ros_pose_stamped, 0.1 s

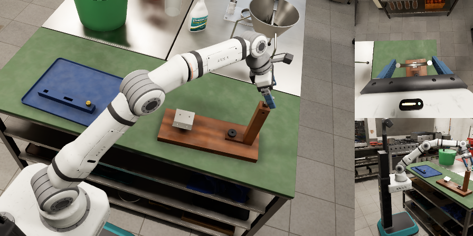R 621 -506 336, 10 -55 -83, -98 -19 0, 97. Base. Camera -197 -409 1124, 58 16 -80, 38 -92 10
pose: {position: {x: 0.6213, y: -0.5055, z: 0.3362}, orientation: {x: 0.737, y: -0.610, z: 0.223, w: 0.185}}
gripper: {position: 0.0972}
base: {forward: 0.0000, left: 0.0000, turn_left: 0.000}

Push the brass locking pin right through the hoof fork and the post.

pose: {position: {x: 0.6206, y: -0.5052, z: 0.3359}, orientation: {x: 0.737, y: -0.611, z: 0.224, w: 0.184}}
base: {forward: 0.0002, left: 0.0000, turn_left: 0.000}
